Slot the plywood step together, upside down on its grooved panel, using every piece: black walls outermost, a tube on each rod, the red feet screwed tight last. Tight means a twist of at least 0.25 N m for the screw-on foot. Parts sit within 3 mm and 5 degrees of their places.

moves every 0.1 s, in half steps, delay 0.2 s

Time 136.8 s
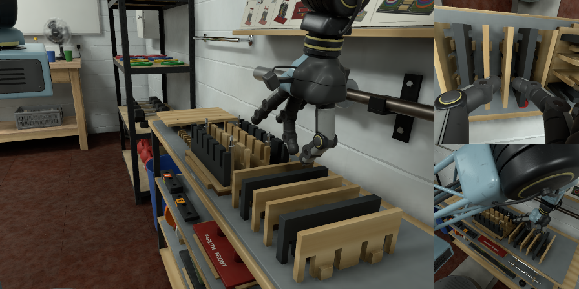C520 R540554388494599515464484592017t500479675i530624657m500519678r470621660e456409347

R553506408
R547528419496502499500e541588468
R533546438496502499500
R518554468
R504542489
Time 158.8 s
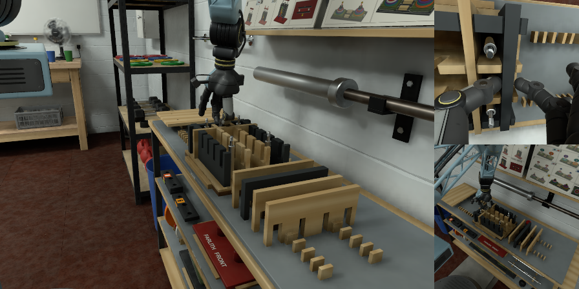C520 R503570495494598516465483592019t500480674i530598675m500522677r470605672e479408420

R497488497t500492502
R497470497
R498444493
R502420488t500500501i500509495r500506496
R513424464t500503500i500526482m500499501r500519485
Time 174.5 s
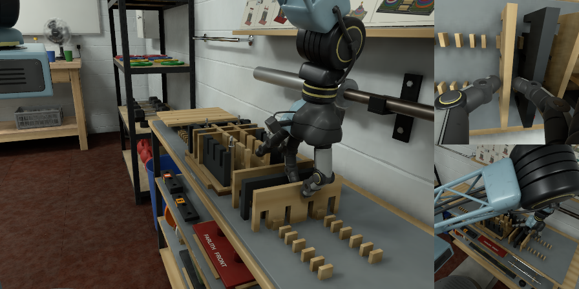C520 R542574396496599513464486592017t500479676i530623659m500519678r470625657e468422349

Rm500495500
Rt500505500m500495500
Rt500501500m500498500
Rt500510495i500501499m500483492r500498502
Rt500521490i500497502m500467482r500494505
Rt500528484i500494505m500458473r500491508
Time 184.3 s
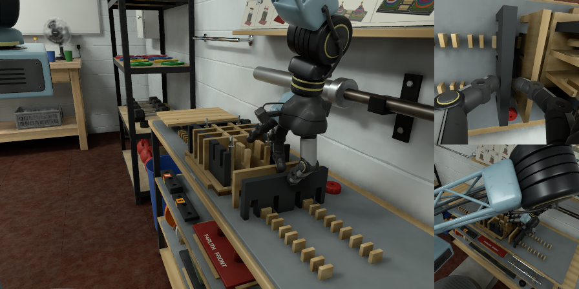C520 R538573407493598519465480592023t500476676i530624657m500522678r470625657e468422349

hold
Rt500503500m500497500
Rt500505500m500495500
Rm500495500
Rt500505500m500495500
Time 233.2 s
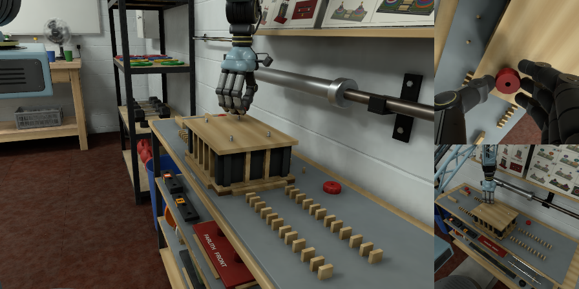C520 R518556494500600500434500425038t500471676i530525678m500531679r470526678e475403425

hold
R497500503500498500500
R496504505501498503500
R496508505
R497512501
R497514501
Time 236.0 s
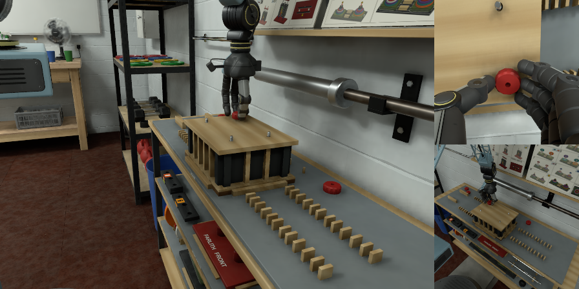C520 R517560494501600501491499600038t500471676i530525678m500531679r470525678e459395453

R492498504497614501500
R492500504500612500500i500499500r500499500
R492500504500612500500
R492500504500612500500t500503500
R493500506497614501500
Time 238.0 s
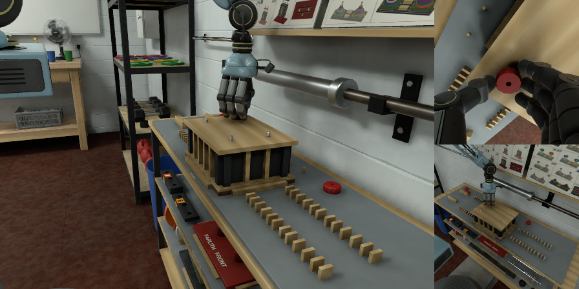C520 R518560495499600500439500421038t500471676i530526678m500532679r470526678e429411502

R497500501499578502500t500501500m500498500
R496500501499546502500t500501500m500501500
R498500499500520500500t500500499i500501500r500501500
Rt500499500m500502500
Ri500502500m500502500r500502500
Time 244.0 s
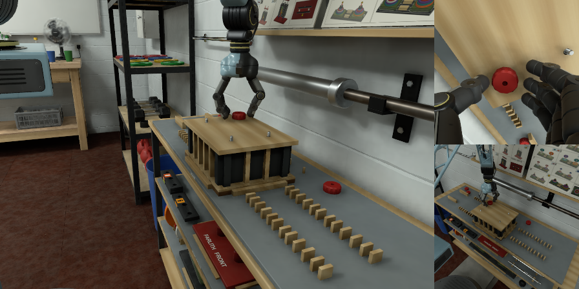C520 R517560495500600500400500504054t500460676i530538678m500538678r470538678e468398439

R497498501500394500500t500507500i500492500m500492500r500492500
R497500501500414500500t500510500i500495500m500494500r500495500
R497498501500454500500t500505500i500495500m500494500r500495500
Rt500500501i500499500m500499500r500499500
Rt500506498i500496499m500496499r500496499
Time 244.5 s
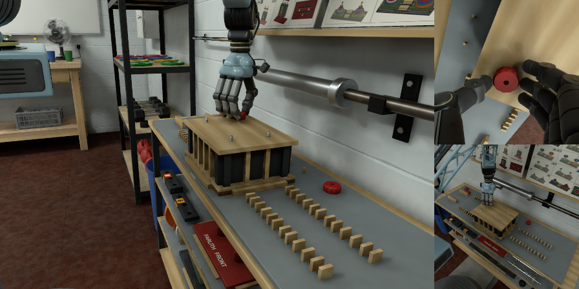C520 R517560495500600501432500427041t500466676i530531678m500531678r470531678e475404427

Rt500515495i500493498m500492497r500493498
Rt500521493i500490497m500489497r500490497
hold
R494498498500518500500t500520494i500493499m500486497r500493499
R494498498500558500500m500485497
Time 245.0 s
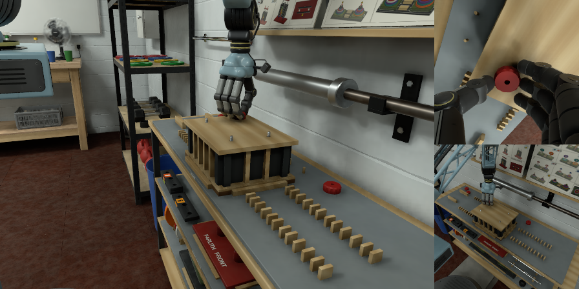C520 R517560495500600501433500426037t500470675i530523676m500530678r470523676e476404426

R494498498500592500500
R492498497498606499500t500517495i500499500m500486497r500499500
R491498497498610499500t500512497i500503501m500489498r500503501
R491498497498610499500t500511497i500504501m500491498r500504501
R491498497500612500500t500509497i500505501m500493498r500505501e489498536
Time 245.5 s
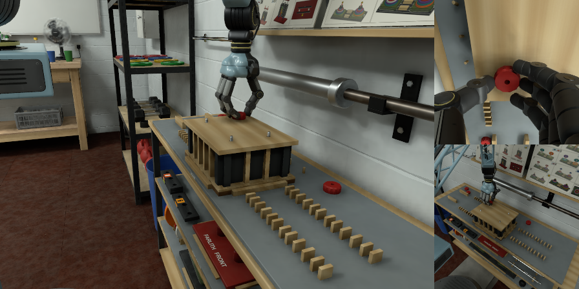C520 R517560495500600501402500479037t500470676i530518675m500530678r470518675e472401433

R490500498500612500500t500509498i500504501r500504501
R490500498500614500500
R490500498498616499500t500513496i500499500m500492498r500499500
R487500500497616501500t500516495i500497499m500491498r500497499
R487500502499616502500t500516495
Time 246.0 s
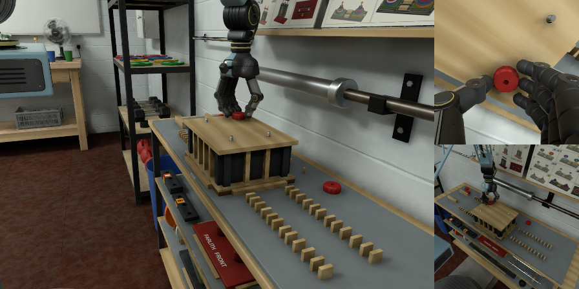C520 R518560495501600501428500570038t500468676i530523677m500529678r470523677e464396446

R487500502500616500500
R486500503500616500500t500514496
R485500505499618502500i500501500r500501500
R485500507499620502500t500512496
R486500508499618502500t500512497
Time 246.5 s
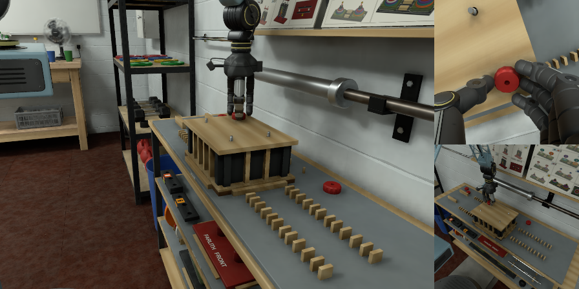C520 R518560494501600500522500598038t500469675i530520676m500530679r470520676e456395458

R488500510500616500500t500511497
R488500510500616500500m500488497e491524548
R490500511499616502500
R491500512499614502500
R493500512500614500500
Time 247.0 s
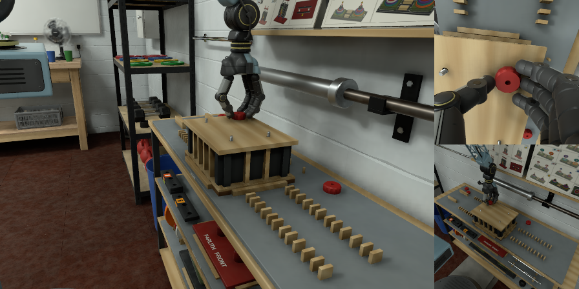C520 R517560493500600500595500531038t500470675i530521676m500532679r470521676e448396470

R494500511498612499500
R494500511499612502500t500509497
R497500509499610502500
R497500508500610500500t500507498m500487498
R498500506500608500500m500487497
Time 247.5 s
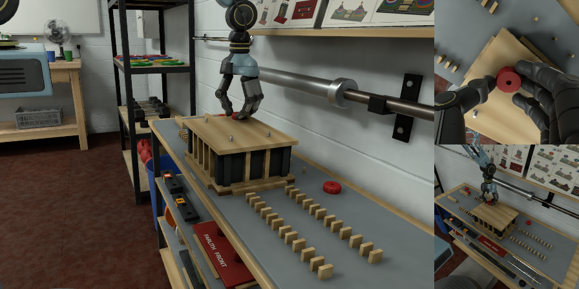C520 R516560494499600500578500438038t500471675i530521676m500532679r470521676e440399483

R498500506500608500500
R499500504500606500500e502544541
R497500503500604500500
R497500501500602500500
R496500501500600500500t500509497m500487497
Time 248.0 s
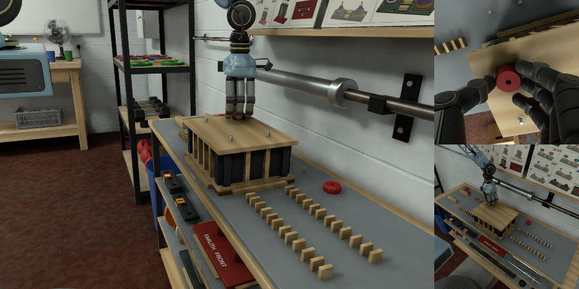C520 R517560495500600500496500400038t500471675i530521676m500532678r470521676e433405495

R496500501500600500500
R496500499500600500500t500510497e505550538
R496500499499598502500t500511497i500499500m500490498r500499500
R496500499497590501500t500509498m500493499
R494500498498564499500t500503500i500499500m500499500r500499500
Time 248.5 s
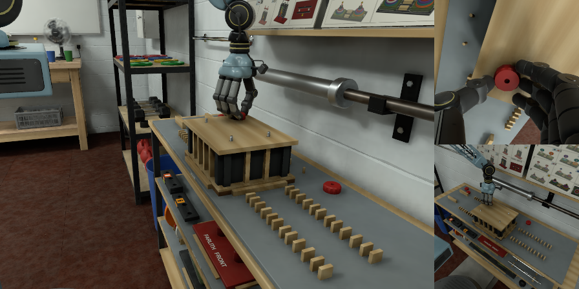C520 R517560495500600501420501440036t500469675i530521676m500529678r470521676e426412505

R494500498500536500500t500501500i500501500m500501500r500501500
Rt500501500i500502500m500502500r500502500
R495502496499504502500t500501499
Rt500501499i500502500m500503500r500502500
Rt500500499i500504500m500504500r500504500
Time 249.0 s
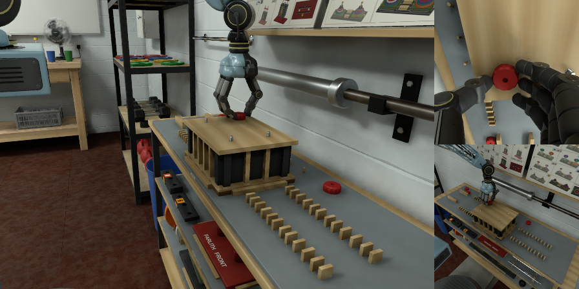C520 R517560495501600501403501475041t500465676i530522676m500529678r470522676e423417510

Rt500497499i500510501m500507500r500511501
R501502496t500497499i500511501m500505499r500511501
Rt500497500i500509502m500503500r500509502
Rt500498500r500505501
Ri500503501r500503501
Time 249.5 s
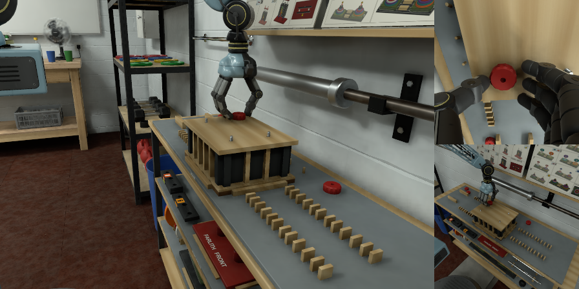C520 R516560495500600500403500476052t500461675i530532677m500536678r470532677e425418510

Rt500501500
Rt500502500
hold
hold
R492496504501462498500t500499500i500502500m500501500r500502500
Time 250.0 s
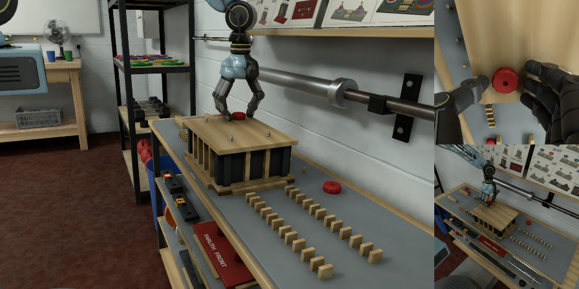C520 R517561494500600501403500476053t500461676i530535678m500536678r470536678e427419510

R495496502501424498500
R496496501500404500500
R498498499500404500500e531480467
R500498500500404500500
R500498500501402498500
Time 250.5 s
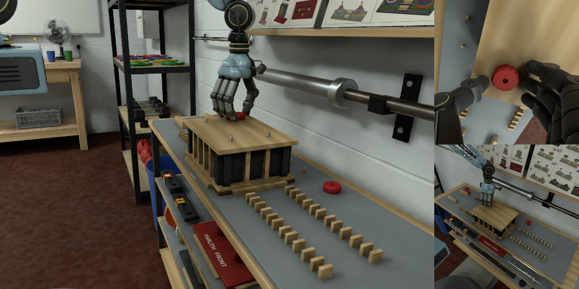C520 R516560495500600500428500431053t500460676i530537678m500537678r470537678e429414505

R501498498501400498500
R501498498500400500500
R500498500500398500500
R499496502500396500500
R496496501500396500500
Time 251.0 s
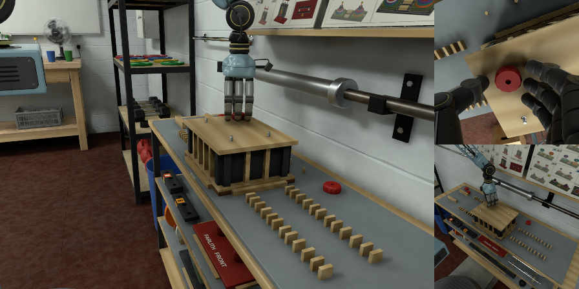C520 R517561495500600500507500400054t500460676i530537678m500537678r470537678e436407495

R495496502500396500500
R492496504500394500500e530486458
R492496504500392500500
R490494505501390498500
R490494505501388498500
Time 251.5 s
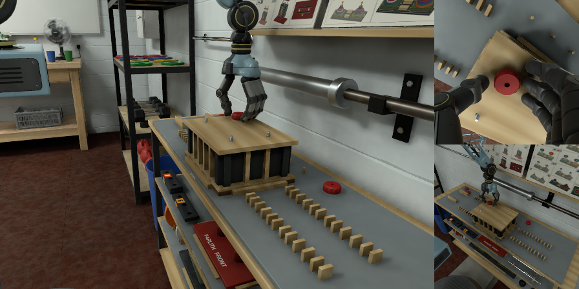C520 R517561494499600500585500448054t500460676i530537678m500537678r470537678e442401484

R490492505500386500500
R490494505500386500500
R495496502500386500500
R498498499500386500500
R500500500500386500500
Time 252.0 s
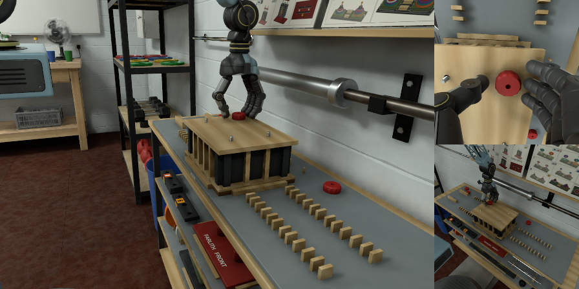C520 R516560495500600500590500545054t500460676i530537678m500537678r470537678e447396472

R497498501500388500500e555512441
R496498501500388500500
R495498502500386500500
R498498499500386500500
R500498500500386500500
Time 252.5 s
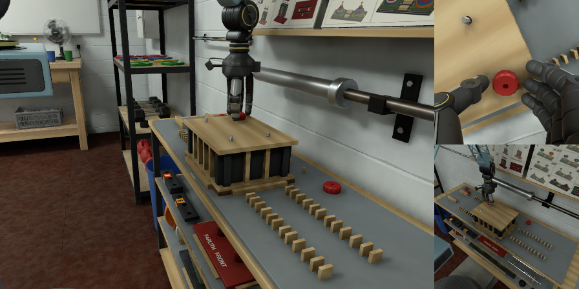C520 R516560495500600500509500600054t500460676i530537678m500537678r470537678e455395461

R497498501500386500500
R497500501500386500500
R497500501500386500500
R497498501500388500500
R497498501500392500500e552532434
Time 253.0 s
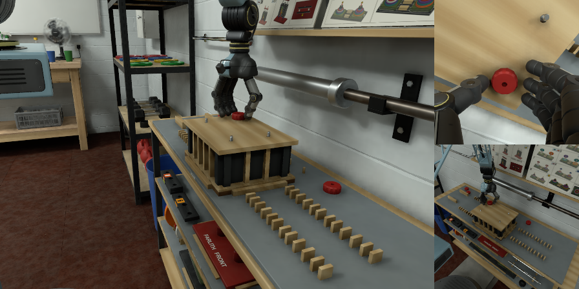C520 R517561495500600500419500559054t500460676i530537678m500537678r470537678e463396447

R497498501500394500500
R496500501500394500500m500499500
R497498501500396500500t500503500i500496500m500496500r500496500
R497500501500396500500t500507500i500493500m500492500r500493500
R497500501500412500500t500510500i500490500m500494500r500490500
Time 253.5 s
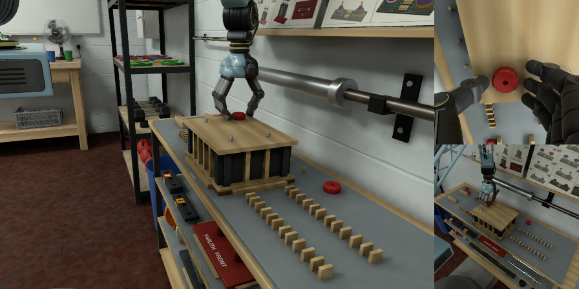C520 R517560495500600500406500467053t500460676i530537678m500537678r470537678e471400435

R497498501500450500500t500504500i500495500m500494500r500495500
Rt500504500i500495500m500495500r500495500
R495498502t500501500i500499500m500499500r500499500
Rt500508498i500496499m500496499r500496499
R497500501500500500500t500516495i500493498m500492497r500493498
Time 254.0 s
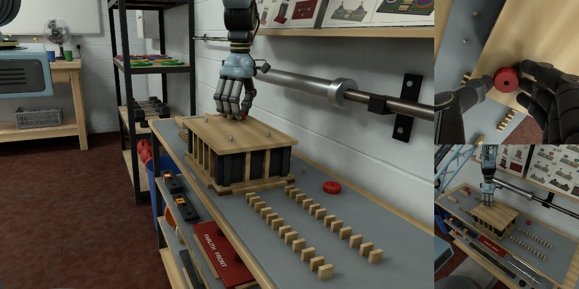C520 R517560495500600500433500426039t500467676i530528678m500529679r470528678e476404427

Rt500521493i500491497m500489497r500491497
R496498501t500519494
R494498500500516500500i500495499m500487497r500495499
R494498500500554500500t500515496i500498500m500487497r500498500
R492498499500588500500t500512497i500500501m500488497r500500501
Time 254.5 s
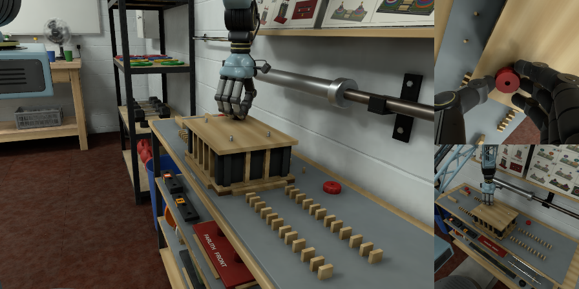C520 R517561495500600500433500426035t500471675i530519675m500530678r470519675e476404427

R492498499500604500500t500510497i500502501m500491498r500502501
R492498499500610500500t500507498i500504501m500493498r500504501
R492498499500612500500t500506499i500504501m500494499r500504501
R491498501498610499500t500505499i500504501r500504501
R491498501498612499500t500507499
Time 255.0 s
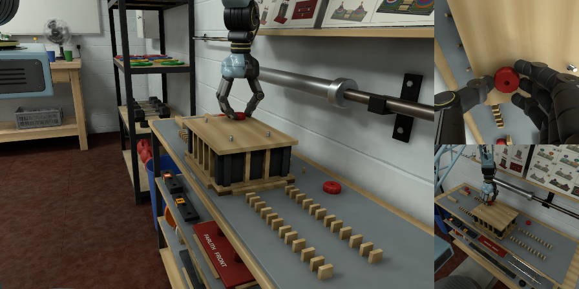C520 R517560495500600501400500497036t500470676i530520676m500529678r470520676e470400435

R491500501500614500500t500508497i500501500r500501500e489504541
R491500501500616500500t500509497
R491500501499616502500
R491498501499616502500t500511497i500498500m500494498r500498500
R490498503500614500500t500513497m500493498
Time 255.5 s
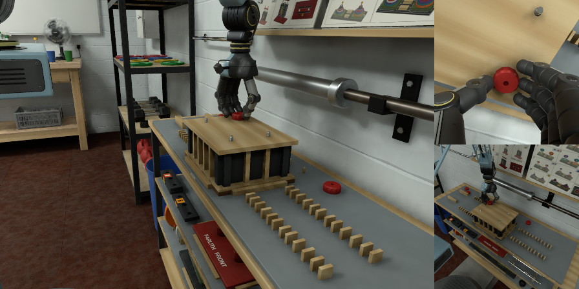C520 R517560495501600500443500582036t500468676i530523677m500528678r470523677e462396449

R490498505498616499500t500514496i500497499m500492497r500497499
R490498505499618502500t500512497m500491498
R489498507499620502500t500510497i500499500m500492498r500499500
R489498507500618500500t500508498i500501501m500493499r500501501
R491498507498616499500t500506499i500502501r500502501
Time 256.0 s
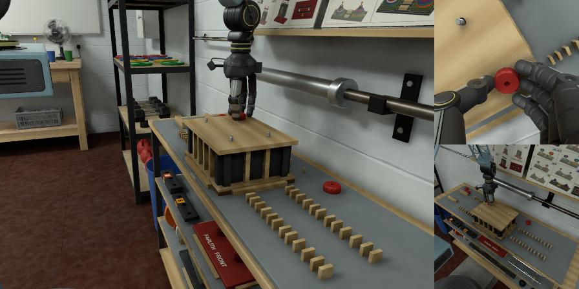C520 R517561494500600500540500592036t500470675i530520676m500529678r470520676e455395461

R491498507500616500500t500504499i500503501m500493499r500503501e492522546
R493498506500616500500t500503499m500494498e494526547
R493500506500616500500t500501500i500503501r500503501
R494500504498614499500m500494499
R495498502497612501500m500494499
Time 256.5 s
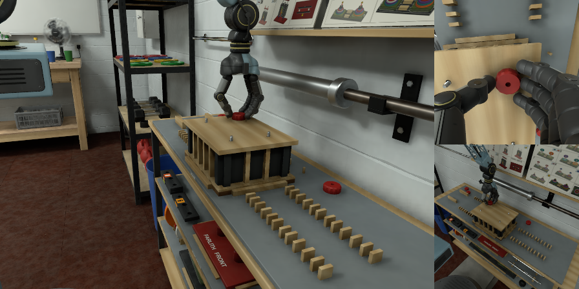C520 R517560494500600500599500514037t500471675i530523677m500531679r470523677e446396474

R495498502499612502500m500493499
R495500502500612500500
R493500502500610500500
R493500502498608499500
R493500502498608499500
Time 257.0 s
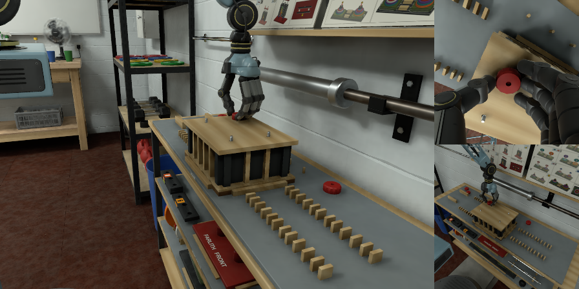C520 R517560495499600500566501425038t500471676i530525678m500532679r470525678e439400486

R495498502500606500500t500500499i500501500m500494499r500501500
R495498502500604500500e502544541
R495498502500602500500t500501500
R494500504498600499500t500504499i500499499m500493498r500499499
R497498503500600500500t500507499i500497499m500492498r500497499
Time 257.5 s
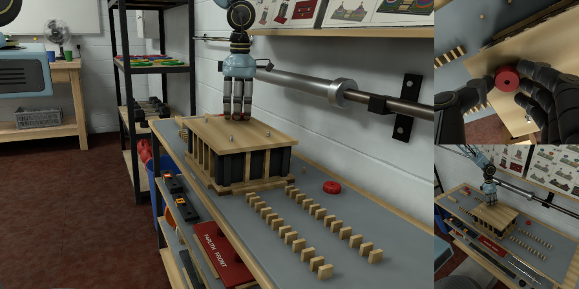C520 R517560494500600501479501402038t500469676i530525678m500530679r470525678e431406497

R497498503500600500500t500510497i500496499m500490497r500496499
R496498501499598502500t500511497
R496500501499592502500t500508498m500493498e507550532
R496498501500566500500t500503499i500501500m500498499r500501500
R494498500498536499500t500499500i500502500m500501500r500502500
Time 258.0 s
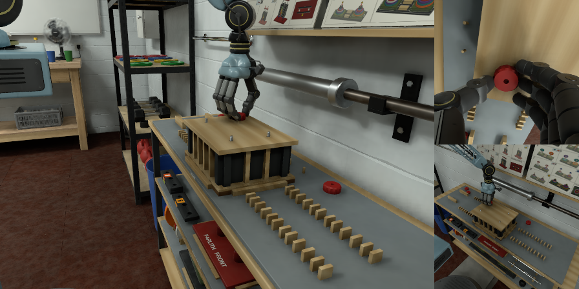C520 R517560495500600501412500453036t500469676i530522677m500529679r470522677e425413507

R494498500498514499500i500503500m500502500r500503500
Ri500503500r500503500
Rt500500499i500503500m500502500r500503500
R499500497499500502500t500499499i500504500m500504500r500504500
Rt500495500i500509501m500506500r500509501
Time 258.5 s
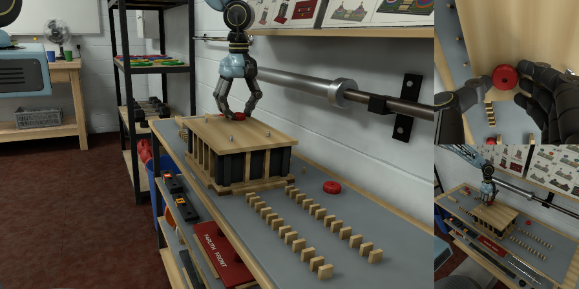C520 R516560495501600500403501476041t500466676i530525677m500530678r470525677e422417511

Rt500495500i500509501r500509501
Rt500495500i500507501r500507501
Rt500498499i500504500r500504500
Rt500501500
hold
